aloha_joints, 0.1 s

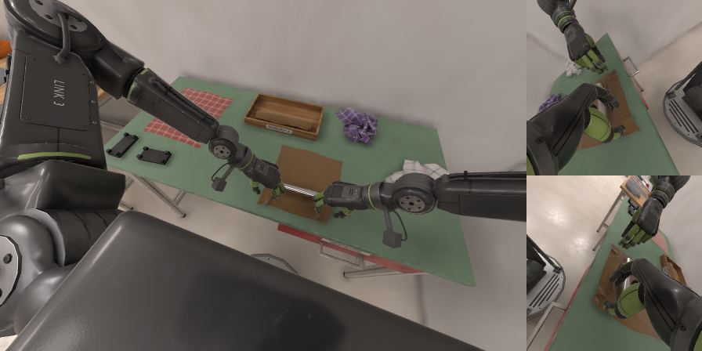R joints 111 41 -143 125 97 -11 -20, 332 -96 924, 1 2 -100, 8 100 2, 37, tips 15 21 125, 24 73 125, 6 73 126, -10 40 66, -21 39 60. L joints 112 42 -145 126 93 -10 -16, 327 101 923, 0 -3 -100, -10 99 -3, 37, tips 15 -21 125, 24 -73 126, 7 -73 126, -10 -40 66, -21 -39 60. Torso joints 479. Base. Head 20 58. Camera 88 24 1433, 50 18 -85, 34 -94 0
[1.956, 0.729, -2.537, 2.202, 1.619, -0.170, -0.284, 0.39, 0.015, -0.021, 0.125, 0.024, -0.073, 0.126, 0.007, -0.073, 0.126, -0.010, -0.040, 0.066, -0.021, -0.039, 0.060, 1.943, 0.717, -2.502, 2.182, 1.689, -0.201, -0.356, 0.39, 0.015, 0.021, 0.125, 0.024, 0.073, 0.125, 0.006, 0.073, 0.126, -0.010, 0.040, 0.066, -0.021, 0.039, 0.060, 0.479, 0.000, 0.000, 0.000, 0.350, 1.012]

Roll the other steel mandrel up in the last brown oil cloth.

[1.956, 0.729, -2.537, 2.203, 1.618, -0.170, -0.283, 0.50, 0.015, -0.013, 0.126, 0.024, -0.083, 0.128, 0.006, -0.078, 0.127, -0.010, -0.040, 0.069, -0.021, -0.038, 0.061, 1.943, 0.717, -2.502, 2.183, 1.689, -0.201, -0.355, 0.39, 0.015, 0.021, 0.125, 0.024, 0.072, 0.126, 0.006, 0.073, 0.125, -0.010, 0.040, 0.067, -0.021, 0.039, 0.059, 0.479, 0.000, 0.000, 0.000, 0.350, 1.012]
